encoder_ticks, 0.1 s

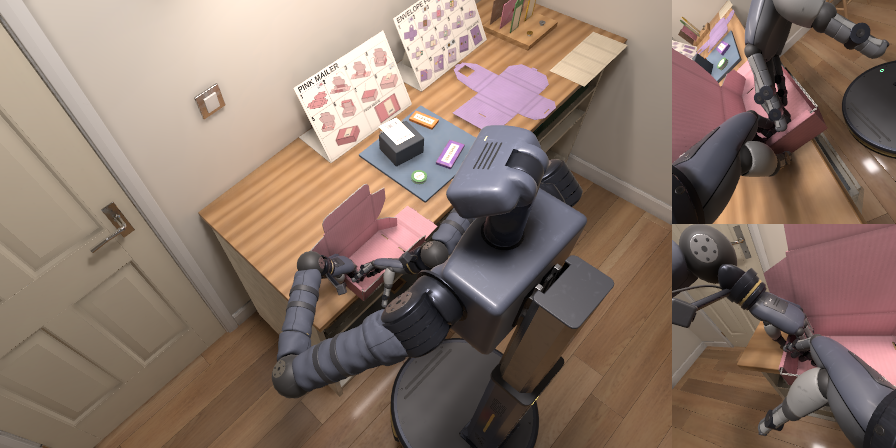R joints 40 25 -97 122 -11 -62 132, 325 112 897, -4 75 -66, 100 -3 -9, 96, tips 15 -13 123, 24 107 124, 4 106 126, -13 107 122, -28 101 104. L joints 38 45 -62 104 75 -63 -45, 420 134 843, 0 11 -99, 1 99 11, 12, tips 15 -48 123, 21 -74 125, 4 -76 125, -12 -73 122, -27 -86 110. Torso joints 768. Base. Camera -182 535 2184, 48 -33 -82, -68 -73 -11
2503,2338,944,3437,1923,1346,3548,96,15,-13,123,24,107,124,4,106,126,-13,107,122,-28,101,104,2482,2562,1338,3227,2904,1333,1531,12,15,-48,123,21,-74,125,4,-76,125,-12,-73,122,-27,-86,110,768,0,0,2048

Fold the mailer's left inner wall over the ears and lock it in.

2490,2334,942,3404,1919,1371,3552,96,15,-13,123,21,106,124,4,106,125,-12,107,122,-28,104,102,2483,2557,1335,3219,2905,1331,1527,0,15,-61,117,21,-66,124,4,-77,125,-12,-72,122,-27,-90,109,767,0,0,2048
